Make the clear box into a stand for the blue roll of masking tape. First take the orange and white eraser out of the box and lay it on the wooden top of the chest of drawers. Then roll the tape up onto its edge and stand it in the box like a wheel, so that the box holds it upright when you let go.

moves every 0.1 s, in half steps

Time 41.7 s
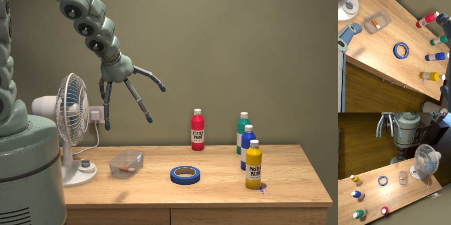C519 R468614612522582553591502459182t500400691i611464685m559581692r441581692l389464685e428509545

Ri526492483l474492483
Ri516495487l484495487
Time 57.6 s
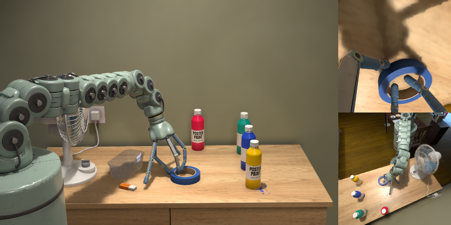C519 R499703671530594484583466457037t500476691i638455666m514520691r485520691l364456668e449610643

R500502500
hold
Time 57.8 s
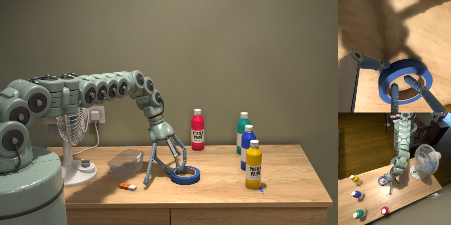C519 R499703671531594484583465457037t500476691i638455666m514520691r485520691l364456668e449610643

hold
R500502500t500505500m497496500r503496500l498499498
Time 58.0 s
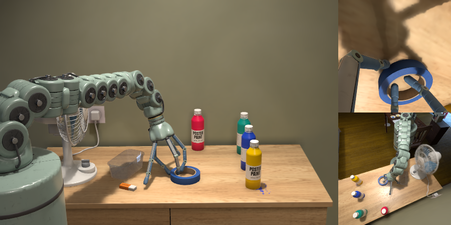C519 R499703671531594484583465457036t500476691i638455666m514520691r485520691l364456668e449611643

hold
R500502500t500505500m497496500
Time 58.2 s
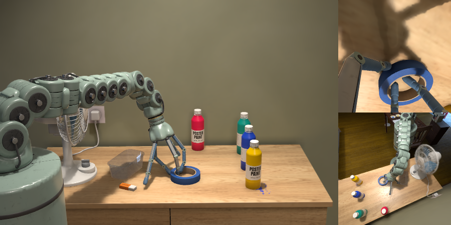C519 R499704671531594484583465457029t500480691i638455666m512517691r488517691l363455667e449611643

R500502500t500505500m497496500r503496500
Rt500505500m497496500
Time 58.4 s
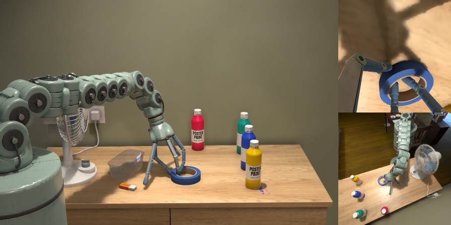C519 R499704671531594484583465457024t500483692i638455666m511515692r489515691l362455666e449611643

R500502500t500501500m497496500r503496500
Rt500503499m498498499r501498499
Rt500510496i495501504m495493497r504494497l502501502
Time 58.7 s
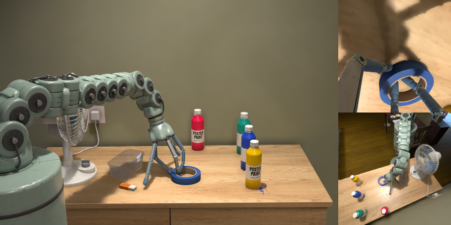C519 R499704671531594484583465457022t500483692i638455666m510514692r490514691l362455666e449611643

Rt500517493i491503508m493490494r507490495l507502506
Rt500518493i491503507m491488494r508488495l511504509
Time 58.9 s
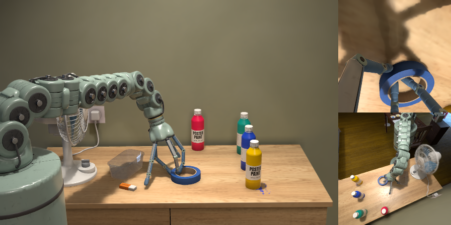C519 R499704671530594484583466457019t500484691i632457671m509512691r491513691l369457672e449611643

Ri491503507l511503509
Rt500517493i491503507l506502505
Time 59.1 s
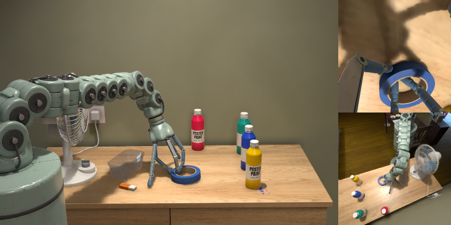C519 R499704671530594484583466457018t500485691i627459674m509512691r491512690l378460679e449611643

Ri491503507r507490496l502501501
R500494500i490503506l502501501
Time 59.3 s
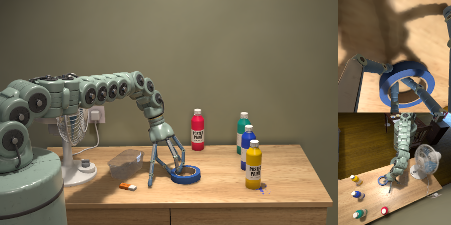C519 R499704671530594484583466457018t500485691i620461680m509512691r491512691l380461681e449611643

R500486500i490503506m493489495l503501502
R499476501i490503506m493489495r506490495l507502504
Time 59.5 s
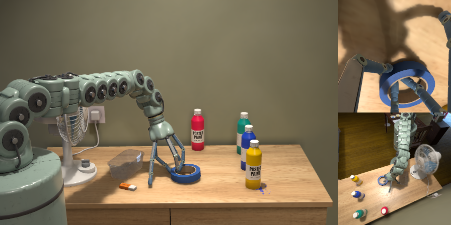C519 R499702671530594484583466457018t500485691i613463684m509512691r491512691l381461682e449610643

R496466501i490503505m493489495
R496456501
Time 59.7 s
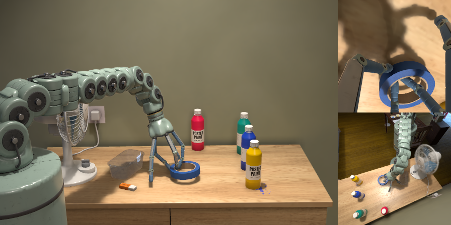C519 R499698671531594484583465457018t500485691i607465688m509512691r491512690l387463685e448606643

R497454503i495502502m493489495r506490496l505502502
R497462503
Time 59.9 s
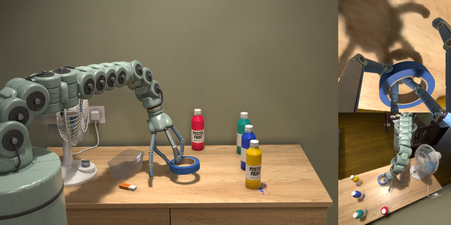C519 R499694671531594484583466457018t500485691i604466688m509512691r491512690l390464686e448602643

R497470503i498501501m493489495r506490496l505502503e504482496
R500480500m494489495r506490496l506502503e504490496
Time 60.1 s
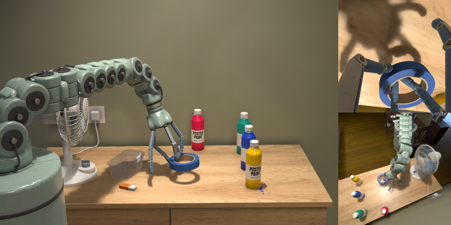C519 R498691672531594484583466457018t500485691i603466689m509512691r491512690l392465687e448599643

Rm494489496r506490496
Rm494488496r506490496l503501501
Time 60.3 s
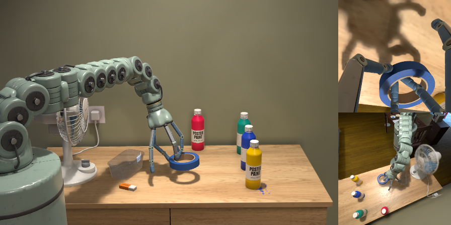C519 R498690672530594484583466457018t500485691i603467689m509512691r491512691l397466689e448599643

R500500500m494488495r506490495l501500500
R499498501501500501500m494488495r506490496
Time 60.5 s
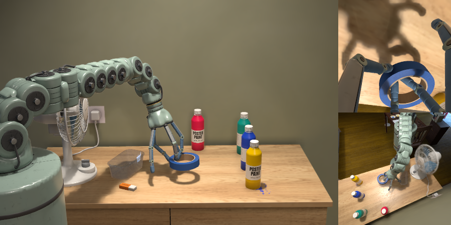C519 R498690672530594484583466457018t500485691i603467689m509512691r491512690l397467689e448599643

R489486503504500504500m494488495r506490496
R479470502507500510500m494488495r506490496
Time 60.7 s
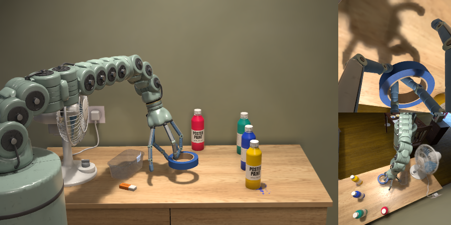C519 R497688672529595486584468456018t500485691i603467689m509512691r491512691l397467689e448597642

R472460500514500520500m494488495r506490496
R470456502522502529500m494488495r505490496
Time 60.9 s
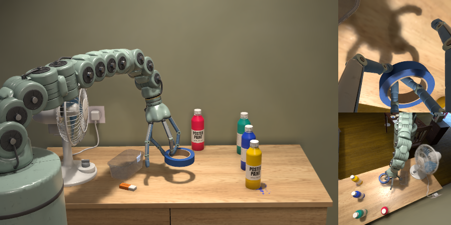C519 R493684673521597492586478455018t500485691i603467689m509512691r491512691l397467689e449590640

R472454498528504541500m494488495r505490496
R473454502533504546500m495488495r505489496
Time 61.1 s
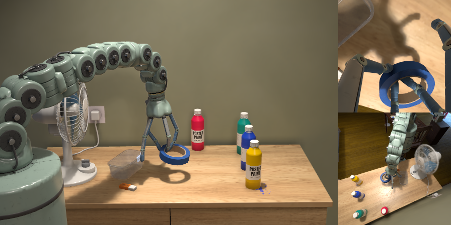C519 R489680673506600502588496452018t500485691i603467689m509512691r491512691l397467689e454582635

R475460500533504549500m495488495r505489496
R475464500533506549500m495488495r505489496
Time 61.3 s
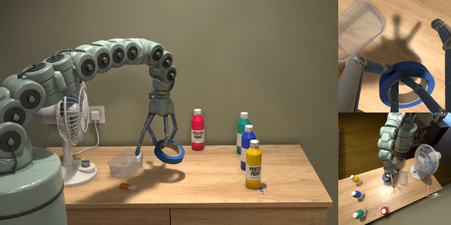C519 R485675674489598514586516451018t500485691i603467689m509512691r491512691l397467689e460579628

R475468500533506549500m495488495r505489496
R473474499533506549500m495488495r505489496
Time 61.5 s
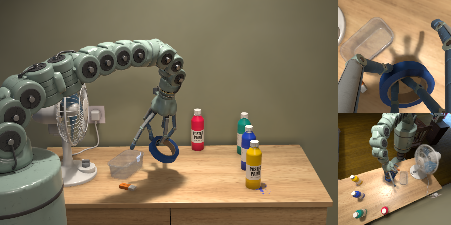C519 R482673674477595523582531452018t500485691i603467689m509512691r491512691l397467689e467579622

R473478502532508550500m495488495r505489495
R467482502532508550500m495488495r505489495
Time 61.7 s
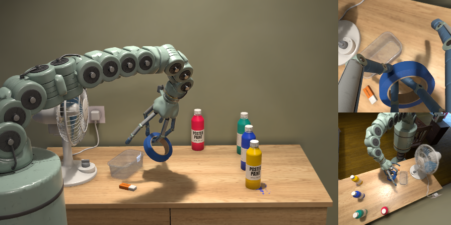C519 R478669676459583537570555455018t500485691i603467689m509512691r491512690l397467689e473583616

R463486503532508550500m495488495r505489496
R459488505532508550500m495488495r504489496e542576446
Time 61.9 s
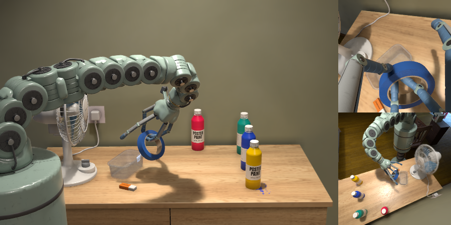C519 R473666677446570547558571460018t500485691i603467689m509512691r491512691l397467689e478589610

R453494508533508549500m496487495r504489496e533578451
R446498506533508549500m496487495r504489496e521578461
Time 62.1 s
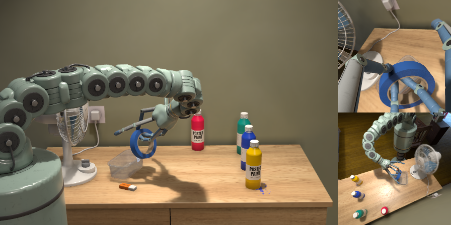C519 R467665678437553556543584468018t500485691i603467689m509512691r491512691l397467689e481597605

R446500509529506542500m496487495r504489496
R451504511523504534500m496487495r504489496
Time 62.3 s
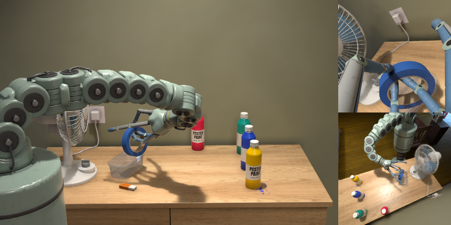C519 R461664679432538562530592476018t500485691i603467689m509512691r491512691l397467689e483604603

R456508508516502524500m496487495r504489496
R465502508510502515500m496487495r504489496
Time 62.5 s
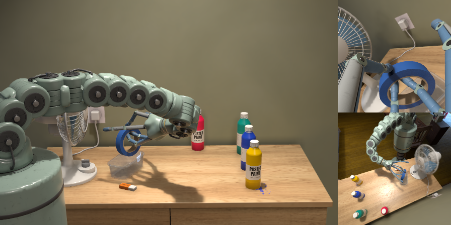C519 R457664681430530564522595480018t500485691i603467689m509512691r491512691l397467689e482609602

R480500503m496487495r504489496
Rm496487496r504489496
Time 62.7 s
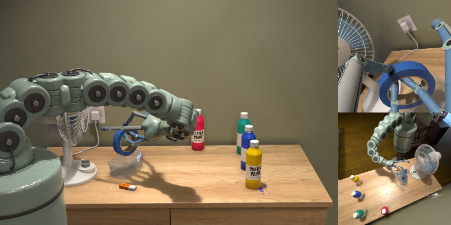C519 R455664681429528565520596481018t500485691i603467689m509512691r491512691l397467689e482610602

Rm497487496r504489496
Rm497487495r504489496
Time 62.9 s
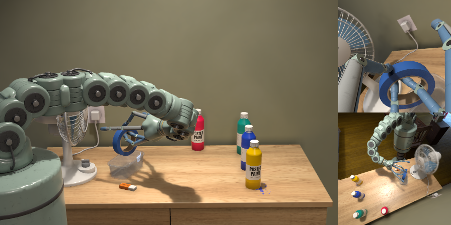C519 R455664681429528565520596481018t500485691i603467689m509512691r491512691l397467689e482609602

Rm497487495r504489496
R499498499507498496500m497487495r504489496
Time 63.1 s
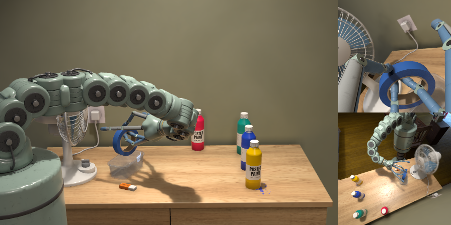C519 R455664681429528565521596482018t500485691i603467689m509512691r491512691l397467689e482609602

R494498497513498493500m497487495r503488496
R496516496513498493500m497487495r503488496
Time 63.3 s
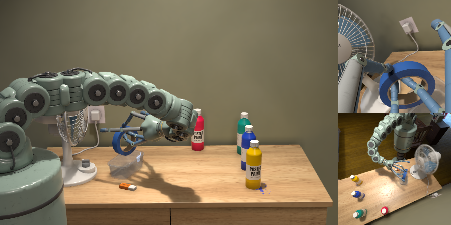C519 R454664680429526566524596487018t500485691i603467689m509512691r491512691l397467689e482609602

R499540499510500493500m497487496r503488496
R500558500t500518493m497487496r503488496
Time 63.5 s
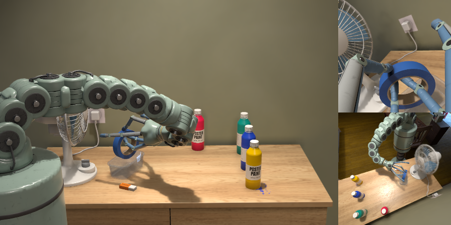C519 R454669680430526567526596490018t500485691i603467689m509512691r491512691l397467689e481613602

R500560500501500499500m497487496r503488496
R499554499m497486495r503488496
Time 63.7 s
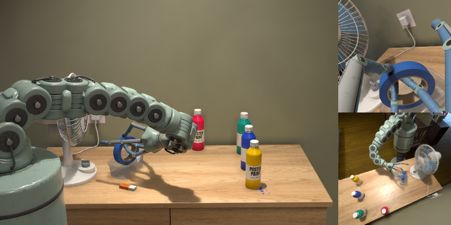C519 R454675680430526566526596490018t500485691i603467689m509512691r491512691l397467689e481619602

R500542500m497486495r503488496
R499530499m497486495r503488496
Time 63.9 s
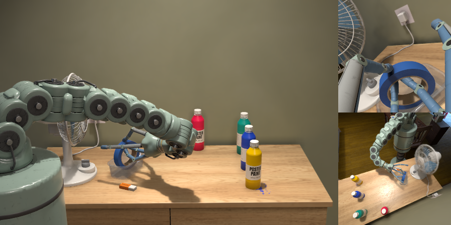C519 R454679680430526566526596490018t500485691i603467689m509512691r491512691l397467689e481625602

R500522500m497486495r503488496
R500514500m498486495r503488496
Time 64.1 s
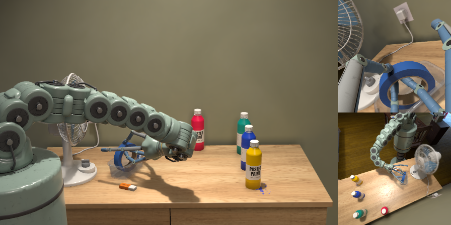C519 R454681680430526566526596490018t500485691i603467689m509512691r491512691l397467689e480627602

R499510501m498486495r503488496
Rm498486495r503488496
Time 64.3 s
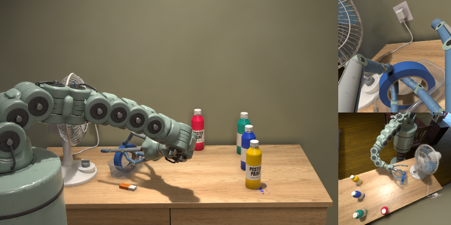C519 R454682680430526567526596490017t500485691i603467689m509512691r492512690l397467689e480629602

R500502500m498486495r502488495
Rm498486496r502488496
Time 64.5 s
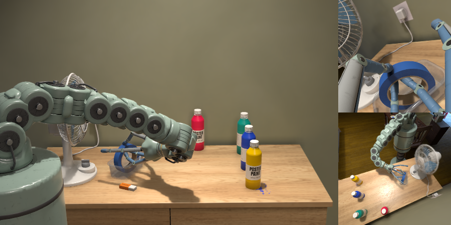C519 R454682680430526567526596490017t500484691i603467689m508512691r492511690l397467689e480629602

Rm499486495r502488496
Rt500513495m499490497r501491498
Rt500505498m500496499r500497499
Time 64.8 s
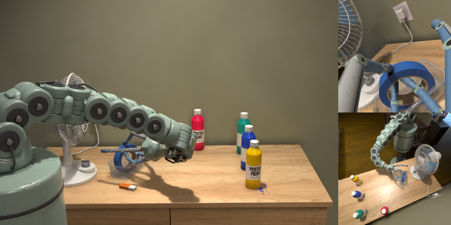C519 R454682680430526567526596490017t500484691i603467689m508512691r492512690l397467689e480629602

R500502500499500499500t500499500m500501500r500501500
R499500501497500494500t500499500m501501500r499501500
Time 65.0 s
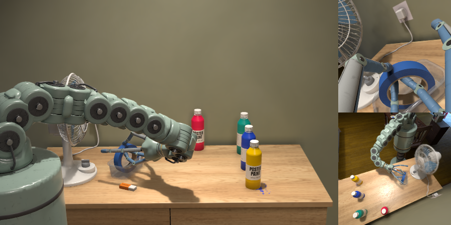C519 R454682680430526567526596490019t500483692i603467689m509512691r491512690l397467689e480628602

R497500503493500490500t500499500m501502500r499502500
R496498504487500487500t500499500m502502500r498502500
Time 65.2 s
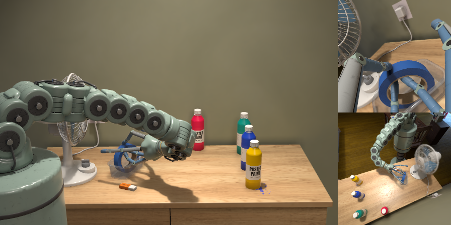C519 R454682680431529566529595488022t500481692i603467689m509513691r491513691l397467689e480625603

R497498506484500485500t500496499i506498497m504505500r496505500l494498497
R496498504484500485500t500491499i519494490m506508501r494508501l481494489
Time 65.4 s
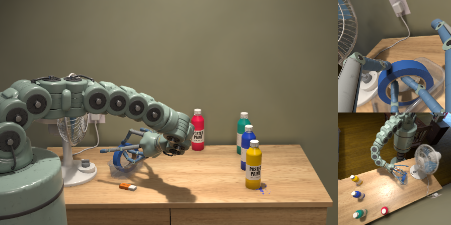C519 R454683681433537564534592483027t500478692i604466689m511515691r489515690l396466689e479618605

R497498503487500485500t500491499i520494489m505507501r495507501l476492486
R497498500493498490500t500495500i519494487r497505501l477493485
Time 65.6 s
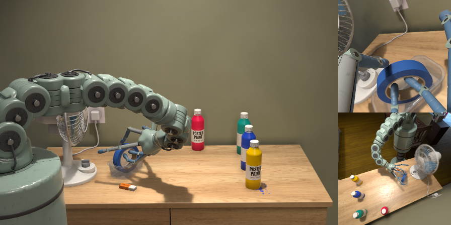C519 R453683681435543563539590479041t500471691i619461681m515521691r485520691l379461679e478612607

Rt500500501i517495487m502502500l485495488
Rt500502500i513496489l491497492
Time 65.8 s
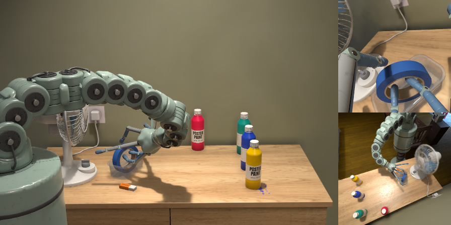C519 R453683681435545562541589478044t500470692i630458673m516522692r484522692l368457671e478611607

Ri508497493l495498495
Rl497499497
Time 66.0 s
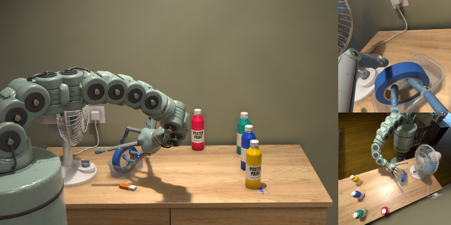C519 R453683681435545562541589478043t500472691i636456667m516523692r484522692l364456667e478611607

hold
hold
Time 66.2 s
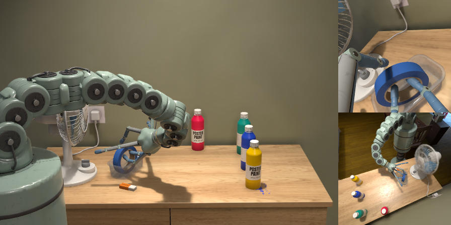C519 R453683681435545562541589478043t500472691i638455666m516523692r484522692l362455666e478611607

R503500494
R507498487
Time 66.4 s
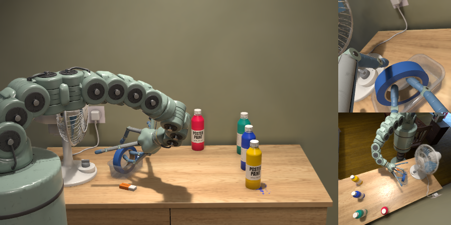C519 R453683681435545562541589478043t500472691i638455666m516523692r484522692l362455666e478611607

R514494477
R518490467
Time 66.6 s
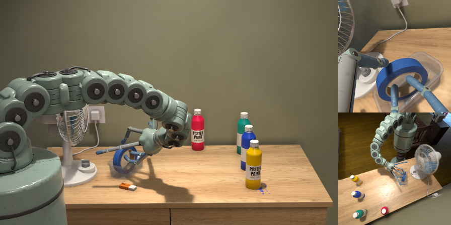C519 R455682678435545562541589478043t500472691i638455666m517523692r484522692l362455666e479610605

R523484456
R527478446499500501500
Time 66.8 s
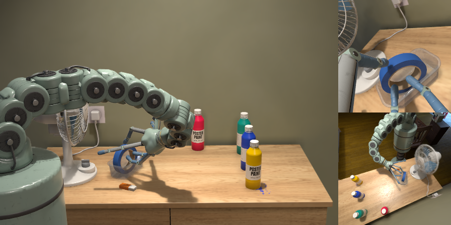C519 R458680673436545562541589478043t500472691i638455666m517523692r484522692l362455666e481608602

R527470449
R523464456
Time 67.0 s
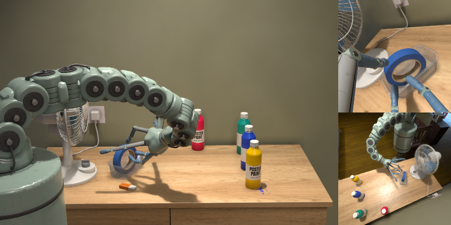C519 R461677667435545562540589477043t500472691i638455666m517523692r484522692l362455666e482605598

R518468467
R515476476
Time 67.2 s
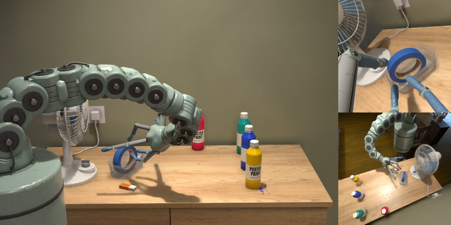C519 R463674664436545562540589477043t500472691i638455666m517523692r484522692l362455666e483602595

R507486487
hold
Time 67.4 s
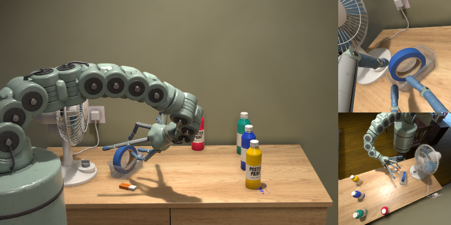C519 R463672663435545562540589477043t500472691i638455666m517523692r484522692l362455666e484601593

R500500500
R500502500500500500500
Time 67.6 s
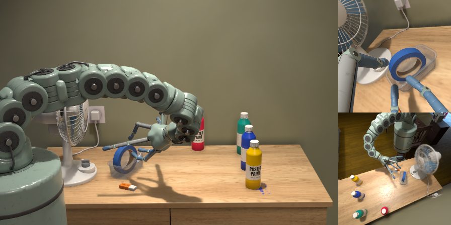C519 R463673663435545561540589477043t500472691i638455666m517523692r484522692l362455666e484601593

hold
hold
